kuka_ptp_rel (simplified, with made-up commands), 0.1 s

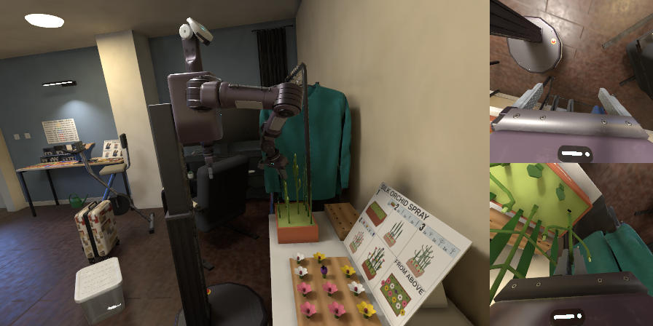R joints 82 24 -115 112 -45 -39 133, 417 14 245, 40 25 -88, -54 84 0, 9. L joints 50 121 -134 138 -11 -28 74, 46 364 210, 0 0 -100, 0 100 0, 110. Torso joints 922. Base. Camera 101 -1103 614, 11 97 -24, 99 -14 -10

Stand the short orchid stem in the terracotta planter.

R: PTP_REL {A1 -0.53, A2 -0.22, A3 -0.33, A4 -0.78, A5 0.87, A6 -0.09, A7 -0.80}
R: GRIP(0.0)
